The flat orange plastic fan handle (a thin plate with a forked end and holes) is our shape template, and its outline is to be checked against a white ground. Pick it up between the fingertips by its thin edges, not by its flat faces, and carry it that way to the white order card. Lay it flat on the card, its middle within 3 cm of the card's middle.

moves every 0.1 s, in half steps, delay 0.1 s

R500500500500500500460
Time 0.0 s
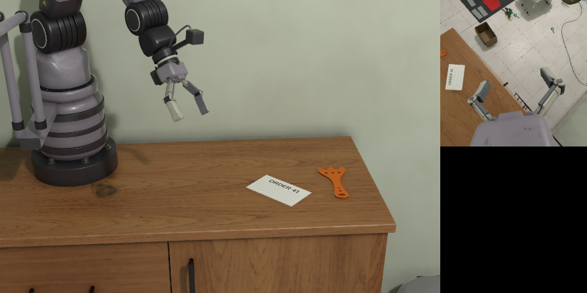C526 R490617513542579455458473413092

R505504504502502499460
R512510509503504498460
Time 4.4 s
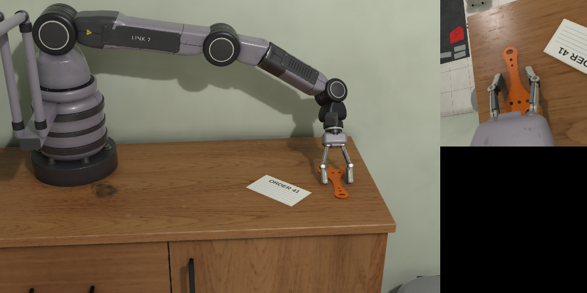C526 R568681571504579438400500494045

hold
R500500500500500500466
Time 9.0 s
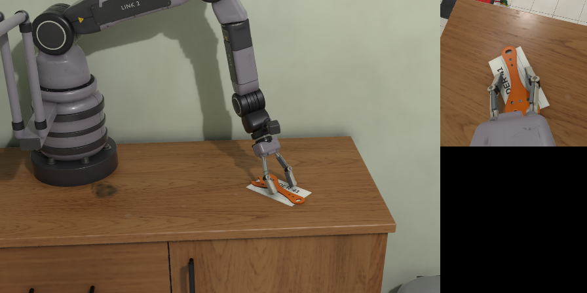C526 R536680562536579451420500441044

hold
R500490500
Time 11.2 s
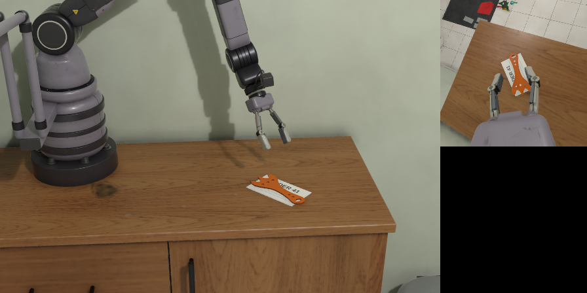C526 R532655567536579451420500440044

hold
hold
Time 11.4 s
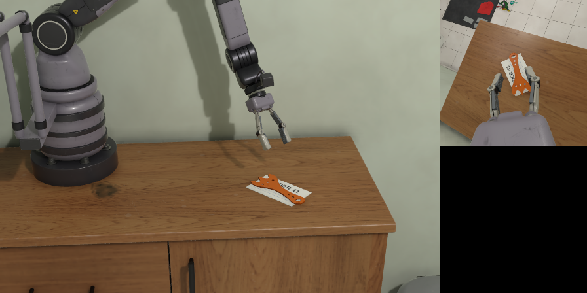C526 R532655567536579451420500440044

hold
hold
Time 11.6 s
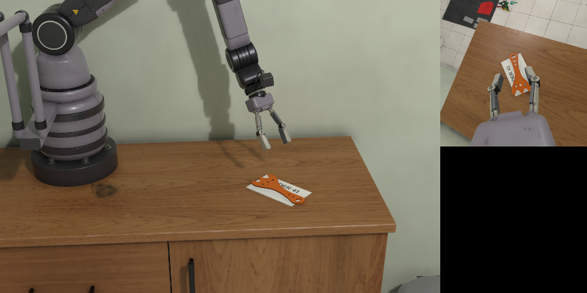C526 R532655567536579451420500440044

done
